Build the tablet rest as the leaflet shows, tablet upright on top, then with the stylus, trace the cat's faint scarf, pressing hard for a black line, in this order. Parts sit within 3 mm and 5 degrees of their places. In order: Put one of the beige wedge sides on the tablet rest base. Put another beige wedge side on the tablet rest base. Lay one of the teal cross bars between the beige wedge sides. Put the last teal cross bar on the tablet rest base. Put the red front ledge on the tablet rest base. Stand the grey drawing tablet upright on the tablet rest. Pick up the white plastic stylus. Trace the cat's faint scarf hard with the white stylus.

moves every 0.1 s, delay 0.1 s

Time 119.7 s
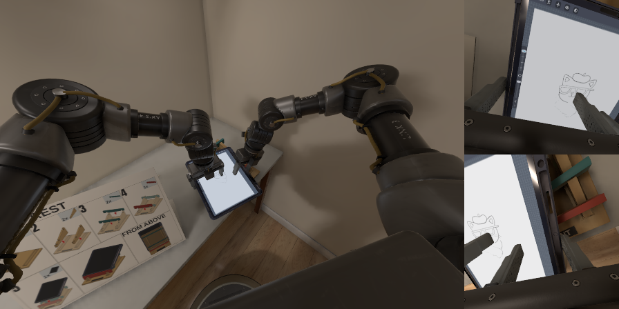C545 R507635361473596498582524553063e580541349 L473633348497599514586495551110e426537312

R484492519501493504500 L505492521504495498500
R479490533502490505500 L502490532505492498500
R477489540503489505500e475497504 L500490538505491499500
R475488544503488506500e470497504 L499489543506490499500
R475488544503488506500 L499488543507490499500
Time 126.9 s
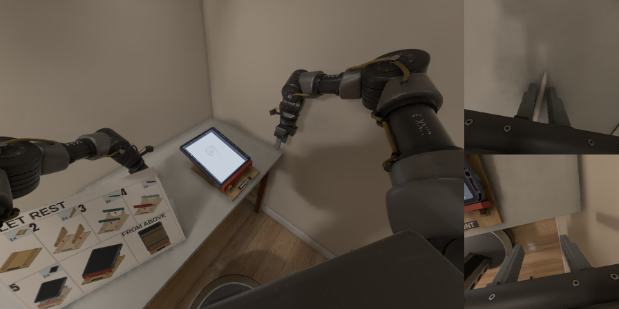C545 R555625394499600500564500577060e587533346 L401657367514598516576500436012e386558301

hold
hold
hold
L500488499498494501500
L499474499495487502500
L500457499492478502500
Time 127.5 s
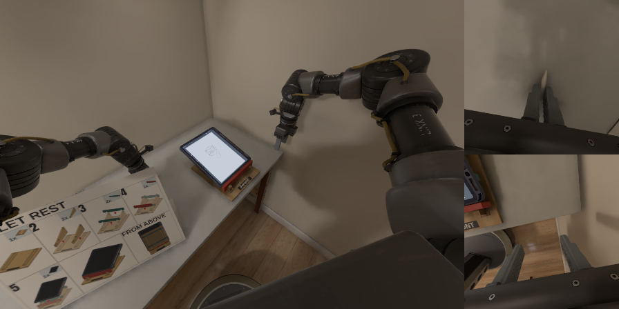C545 R555625394500600500564500577060e587533346 L401654367512598515580500440007e387557301

L502448498490472501500
L506445497488468501500
L512450496487467500500
L521458496487466498500
L529466496487466497500e534485513
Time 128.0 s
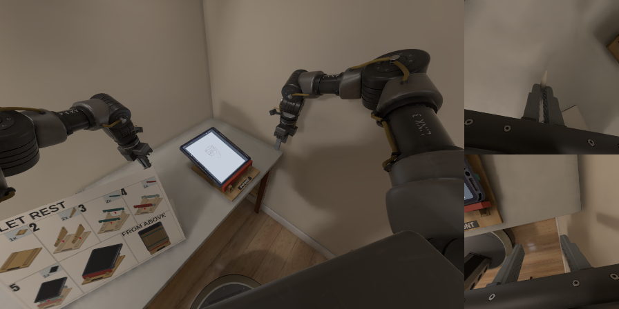C545 R555625394500600500564500577060e587533346 L404630366507600502599493486007e393544304

L538476495488466495500e532489511
L544483496488465494500e527492509
L550491496489465492500e518498506
L555497498491465491500e510502503
L557501501492465490500e502509502
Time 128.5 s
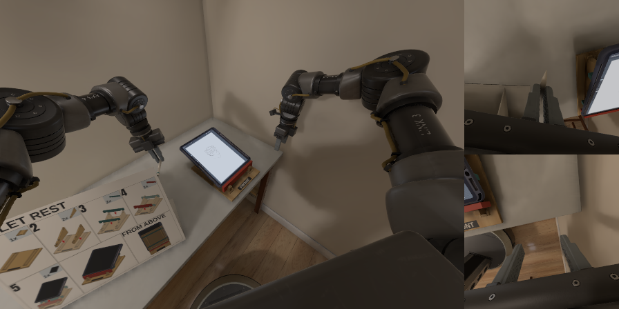C545 R555626394499600500564500577060e587533346 L425621364520597490588486546007e406539309

L556501506493465490500e501514502
L555501511494465488500
L554501516496465488500
L552500522498464487500
L551500527499464487500
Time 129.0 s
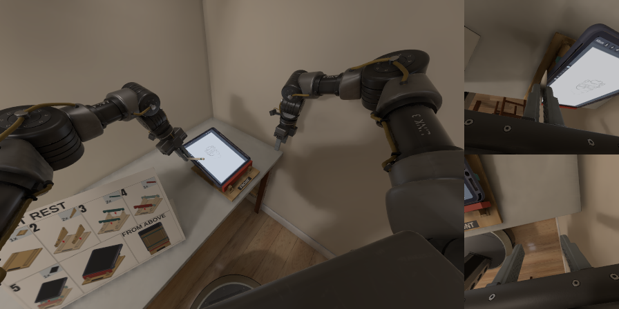C545 R555626394499600500564500577060e587533346 L452622369542591499543481588007e407547310

L548501532500464487500
L546501534501465488500
L542501534503466489500
L538500532504470490500
L532501529504473491500
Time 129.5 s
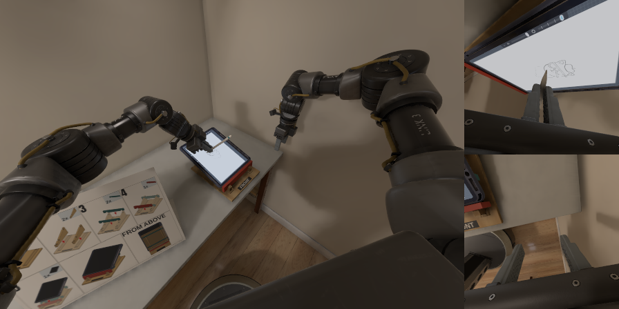C545 R555626394499600500564500577060e587533346 L475623385551581528482478596007e410561311

L526503524504477493500
L518507517503484496500
L510510510503491498500
L503507505502496499500
L500503501
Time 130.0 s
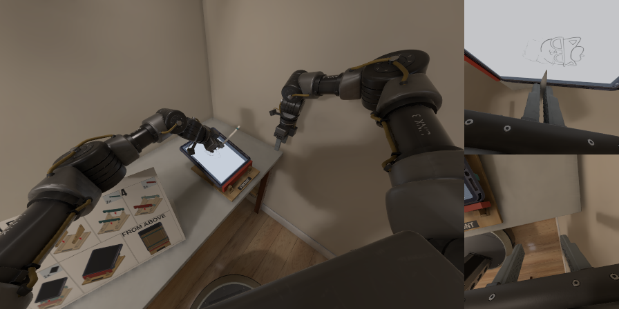C545 R555626394499600500564500577060e587533346 L485626394547575546454476585007e417570311

hold
hold
hold
L500501500
L500502500
L499503500
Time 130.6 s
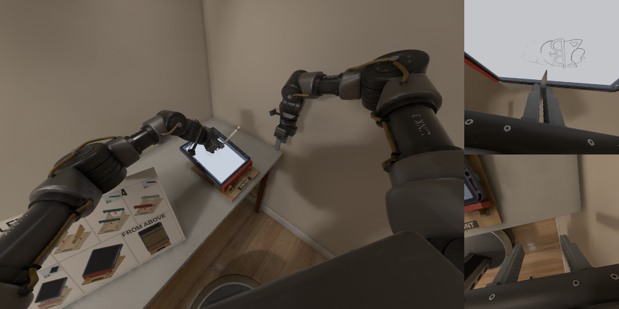C545 R555626394499600500564500577060e587533346 L485626394547575547453476585007e417571311

L499504500
L499504500
L500503500
L499502500
L499502500
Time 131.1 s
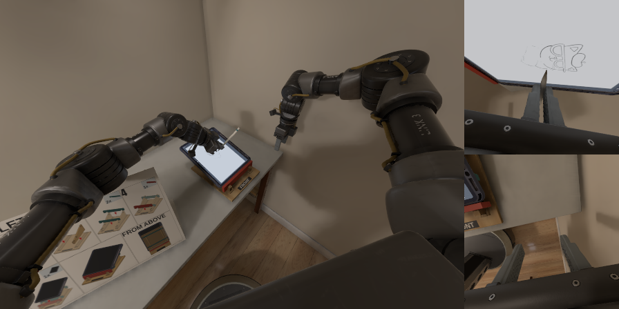C545 R555626394499600500564500577060e587533346 L485628394547575547453476585007e417572311

L499502500
L500502500
L500500500
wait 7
L501500501
L502501501
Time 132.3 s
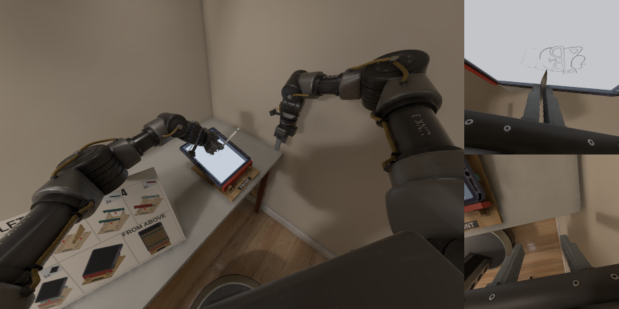C545 R555626394499600500564500577060e587533346 L485628395547575547453476585007e417572311

L503502500
L504502498
L505502497
L504502497
L504503496
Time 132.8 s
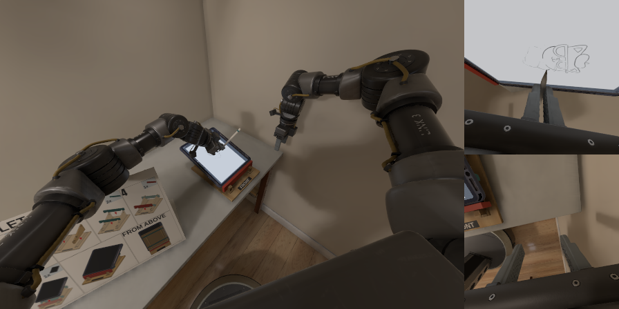C545 R555626394499600500564500577060e587533346 L486628394547575547453476585007e418572311

L503503496
L503502495
L502502495
L501502495
L500502495
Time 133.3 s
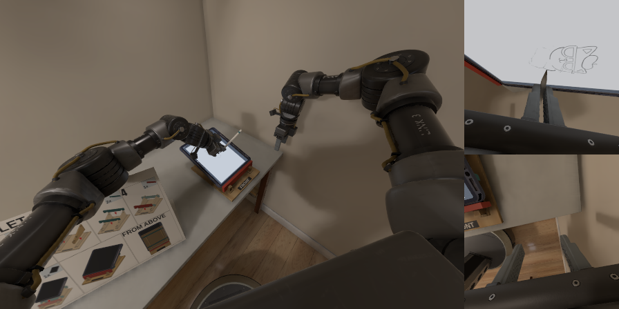C545 R555626394499600500564500577060e587533346 L487629392547575547453476585007e417573311

L500502495
L501502496
L502502497
L503502497
L504502496
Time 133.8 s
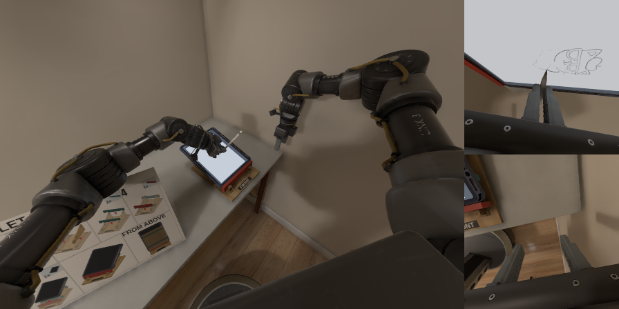C545 R555626394499600500564500577060e587533346 L488629391547574547453475585007e416574310

L504502495
L503502496
L502502496
L501502495
L501502495
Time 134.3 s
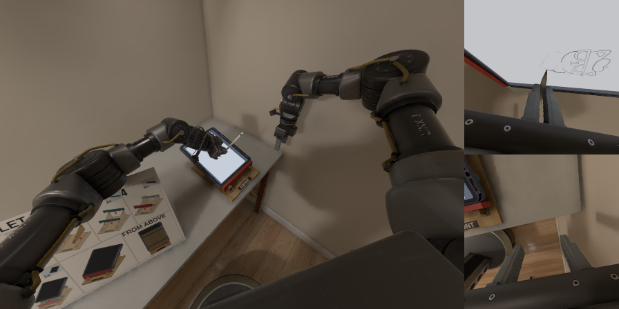C545 R555626394499600500564500577060e587533346 L489630389547575547453475585007e416575310

L501501495
L500501495
L499501496
L499501496
L498501496
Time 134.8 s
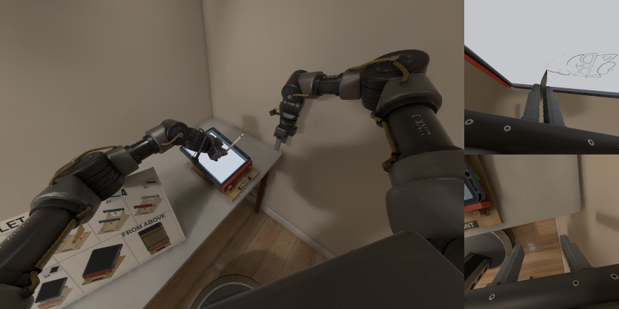C545 R555626394499600500564500577060e587533346 L489630387547575547453476585007e414576309

L497501496
L496500497
L495500498
L495500499
L495500499
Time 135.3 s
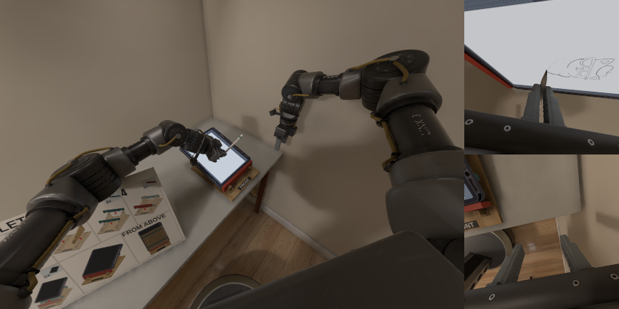C545 R555626394499600500564500577060e587533346 L488630386547574547453476585007e412577309

L494500499
L494500498
L494500498
L495500498
L495500499
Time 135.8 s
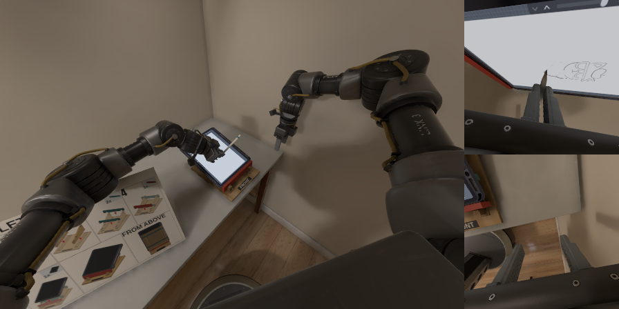C545 R555626394499600500564500577060e587533346 L486630385547574547453476585007e410577308

L495500499
L494500499
L494500499
L494500500
L494500499
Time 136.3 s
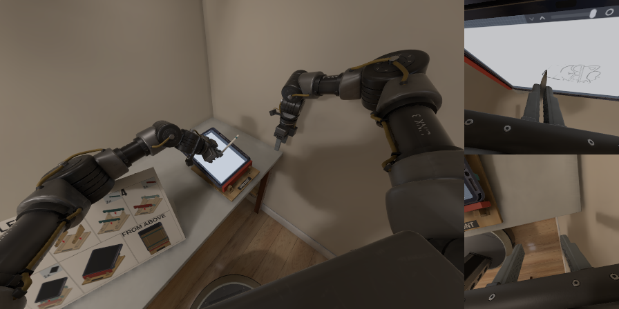C545 R555626394499600500564500577060e587533346 L484630384547574547453476585007e408577307

L494499499
L494500499
L495500499
L495500499
L494499498
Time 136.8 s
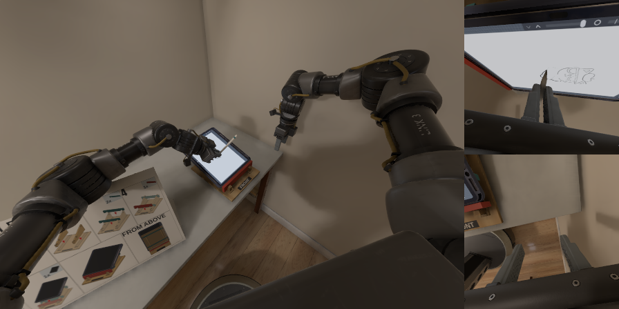C545 R555626394499600500564500577060e587533346 L482629384547574547453476585007e406577307

L494500499
L495500499
L496500500
L495499501
L495499503
